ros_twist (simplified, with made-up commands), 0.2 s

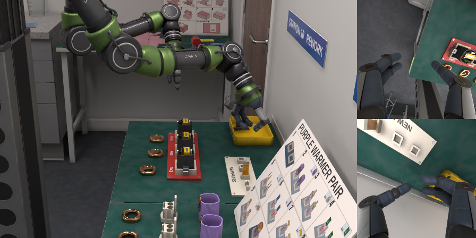R 636 -20 107, 18 8 -98, -60 80 -4, 20, tips 0 -19 129, 12 18 131, -12 18 130. L 395 297 152, 4 -2 -100, 21 -98 3, 62, tips 0 40 146, 12 -39 147, -12 -38 147. Base. Camera 410 -1378 706, 0 92 -39, 100 1 1

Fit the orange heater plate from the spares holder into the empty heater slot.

right_twist: {linear: {x: -0.044, y: -0.179, z: -0.001}, angular: {x: 0.09, y: 0.34, z: -1.06}}
right_gripper: {position: 0.020}
right_thumb: {thumb_x: 0.000, thumb_y: 0.000, thumb_z: 0.000}
right_index: {index_x: 0.000, index_y: 0.000, index_z: 0.000}
right_middle: {middle_x: 0.000, middle_y: 0.000, middle_z: 0.000}
left_twist: {linear: {x: 0.000, y: 0.000, z: 0.000}, angular: {x: 0.00, y: 0.00, z: 0.00}}
left_gripper: {position: 0.062}
left_thumb: {thumb_x: 0.000, thumb_y: 0.000, thumb_z: 0.000}
left_index: {index_x: 0.000, index_y: 0.000, index_z: 0.000}
left_middle: {middle_x: 0.000, middle_y: 0.000, middle_z: 0.000}
cmd_vel: {linear: {x: 0.000, y: 0.000}, angular: {z: 0.00}}
